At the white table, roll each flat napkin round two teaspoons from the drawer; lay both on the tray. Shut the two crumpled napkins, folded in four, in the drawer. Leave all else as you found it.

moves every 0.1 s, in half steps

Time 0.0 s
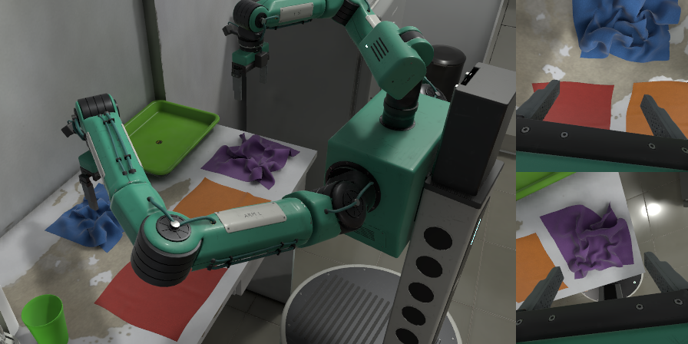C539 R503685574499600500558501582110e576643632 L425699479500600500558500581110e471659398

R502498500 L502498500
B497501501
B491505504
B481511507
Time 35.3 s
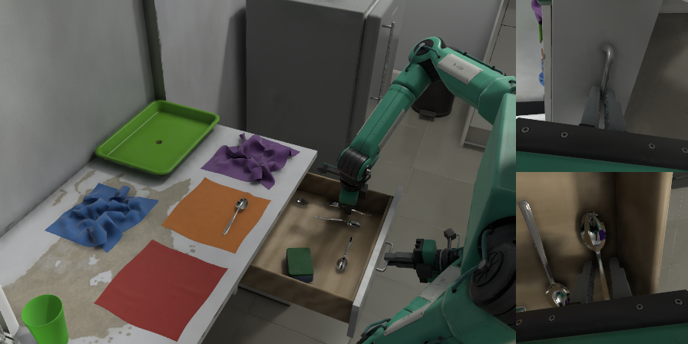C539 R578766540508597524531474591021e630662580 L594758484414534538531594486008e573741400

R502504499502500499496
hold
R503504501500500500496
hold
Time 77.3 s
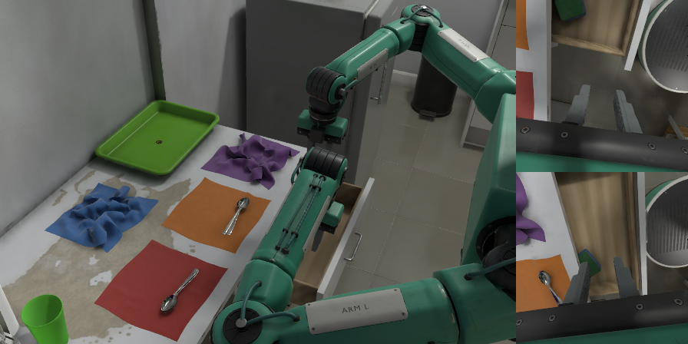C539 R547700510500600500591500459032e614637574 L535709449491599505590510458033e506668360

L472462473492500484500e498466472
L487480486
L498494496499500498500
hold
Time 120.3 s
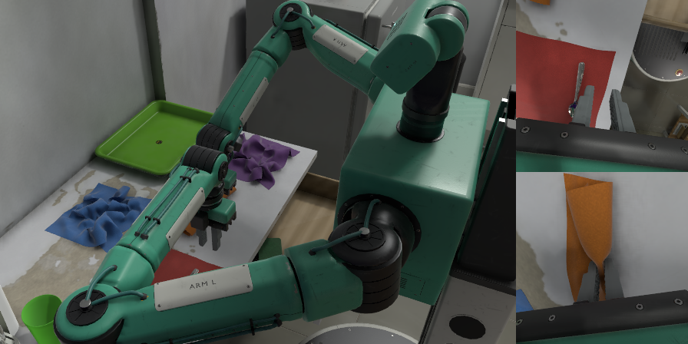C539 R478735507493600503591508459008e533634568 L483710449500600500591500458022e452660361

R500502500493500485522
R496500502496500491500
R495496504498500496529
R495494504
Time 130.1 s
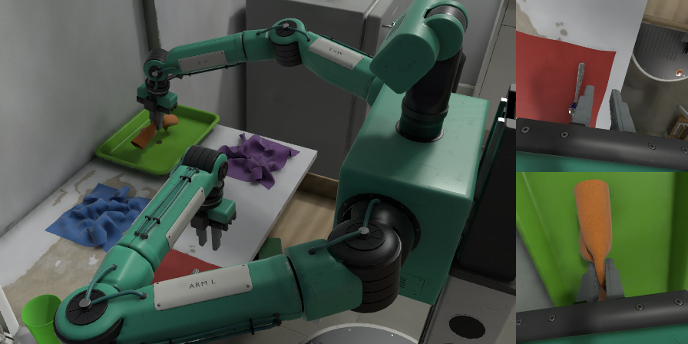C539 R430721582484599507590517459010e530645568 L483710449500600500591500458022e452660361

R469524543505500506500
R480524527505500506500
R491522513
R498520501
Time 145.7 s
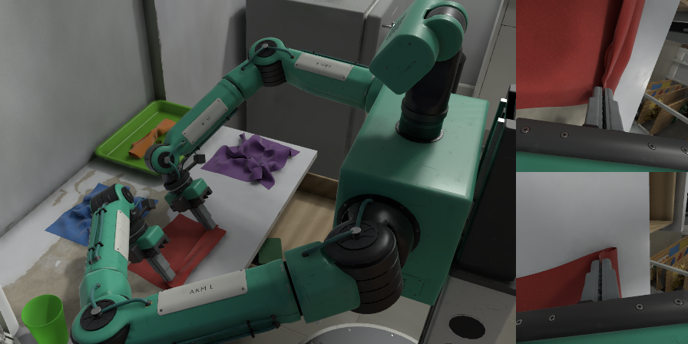C539 R479733485552582476575443466002e517652553 L459733445552582476575443466002e453675368

L503498501500500500500
hold
L502496499
hold
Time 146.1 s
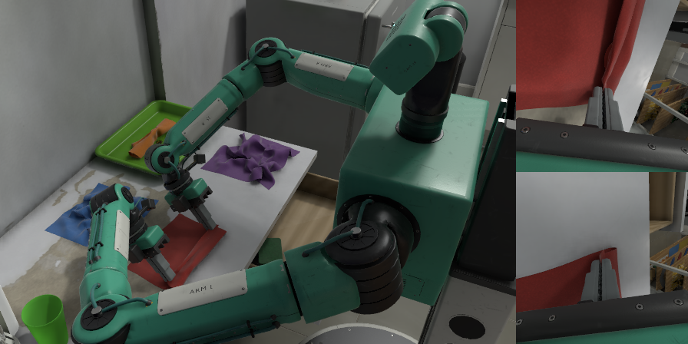C539 R479733485552582476575443466002e517651553 L459733445552582476575443466002e453675368

R501500502
hold
hold
hold
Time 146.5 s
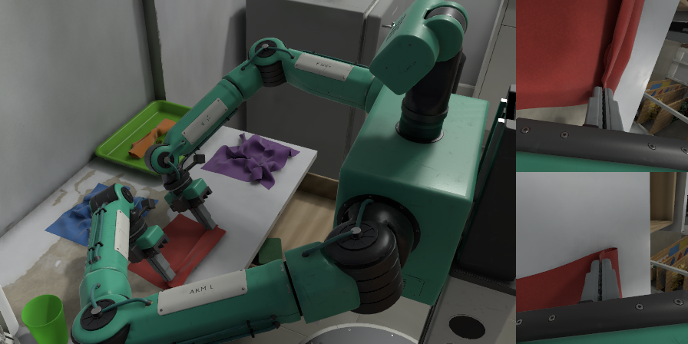C539 R479733485552582476575443466002e517652553 L459733445552582476575443466002e453675368

R503498501500500500514 L502498499500500500514
R503496501
hold
hold
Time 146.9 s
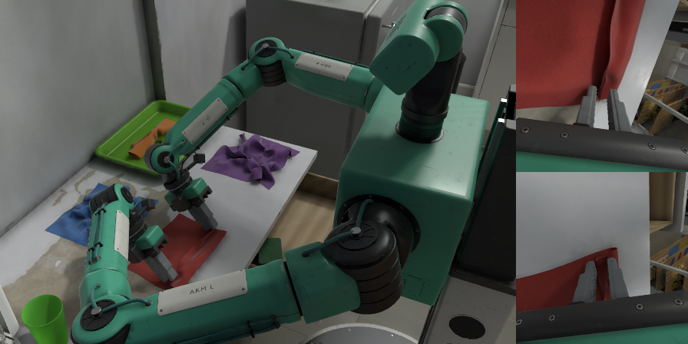C539 R479733485552582476575443466016e517651553 L459733445552582477574443466016e453675368

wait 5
L503496501
hold
hold
hold
R499492503502500504500 L499492503503500505500
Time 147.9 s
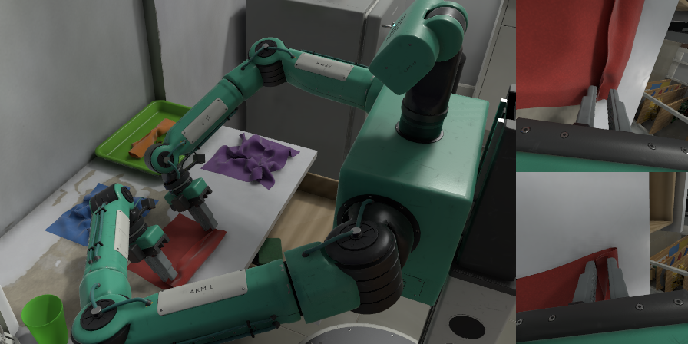C539 R479733485552582476575443466016e517651553 L459733445552582477575443466016e453675368

R497486503504500509503 L497486503504500509503
R494482505505500511500 L495482503505500511500e497482497
R491482504505500511500 L493482503505500511503
R489486505505500511500 L489484505505500511500
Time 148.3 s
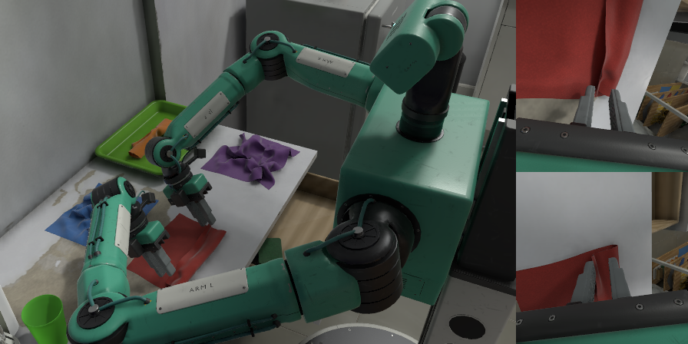C539 R478730486546586479578449465019e518647554 L458730446546586479578449464020e452672367

R490486507505500511503 L488486508505500511500
R488486508505500511500 L486486509505500511500
R485486507506500513500 L486486509506500513500
R482488508507500515500 L484488508507500515500
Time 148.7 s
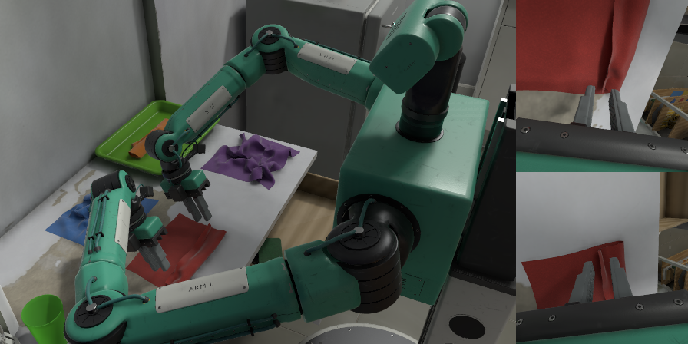C539 R474727487538591482583458463022e519643554 L454727448538591483583458462020e452670366

R479490512509500520500 L480490509509500520503
R477490513510500522500 L475490514510500522500
R474490514510500522500 L474490514510500522500
R470490516510500522500 L470490516510500522500
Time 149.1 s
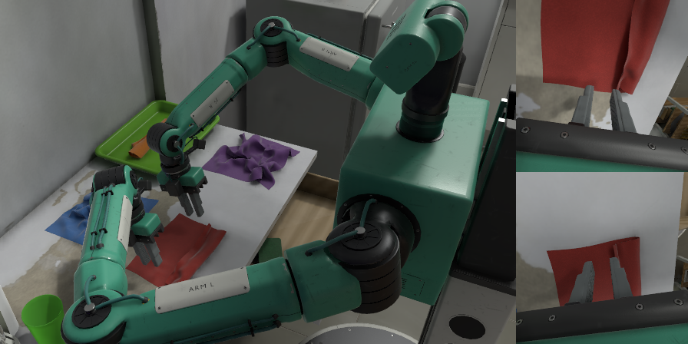C539 R468726490523597489588474460022e520638555 L449726450524597490588474460023e452667364

R470492516509500520500 L469492514509500520500
R480494509506500513500 L480494509506500513500
hold
L501496502501500502500
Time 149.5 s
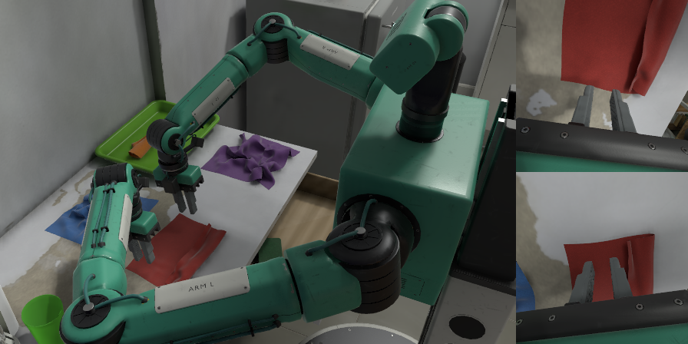C539 R464725491516598492590482459022e520636555 L445725452516598493590482459023e452666364

R503498501
hold
hold
R504498500
hold
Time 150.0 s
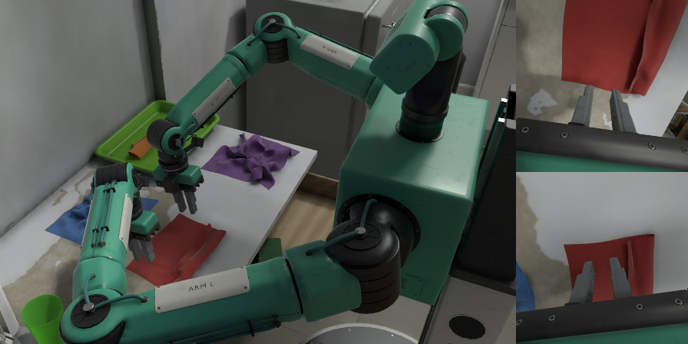C539 R465725492516598492590482460022e520636555 L445725452516598493590483459023e452666364

hold
hold
R487514510504500509500e495500494 L484516512504500509500
R473532522510500517500 L467532524508500518500
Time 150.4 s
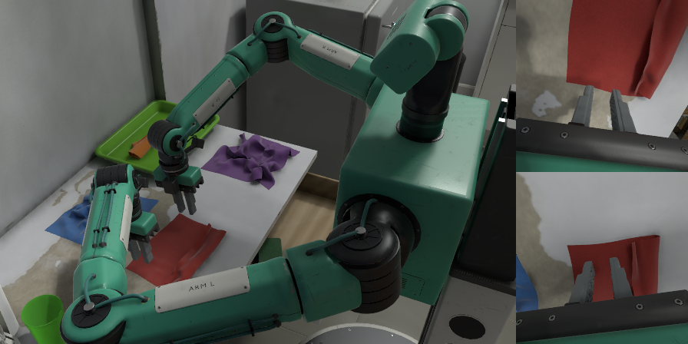C539 R463727493512599494590487459022e520635555 L442727454512599495590487459023e452667364

R471536522512500521500 L466536527510500522500
R480532518510500522500 L473532522509500520500
R489524510 L486524513506500513500e500504504
R496520506503500505500 L494520505
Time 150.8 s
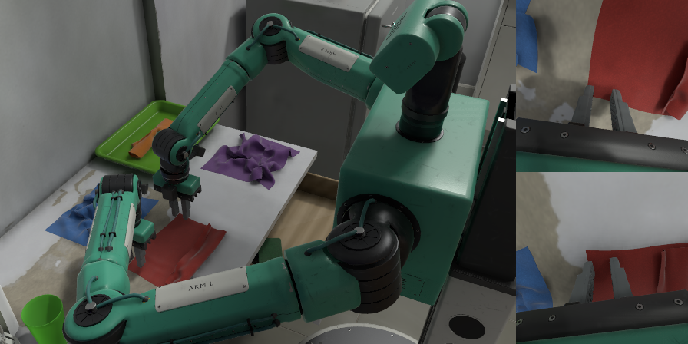C539 R458734496501600500591499459022e519636554 L437733458500600500591500459023e452669365

R498516501 L499516503
R498516501 L501518502
R501512502 L500512500
R501508502 L500508500
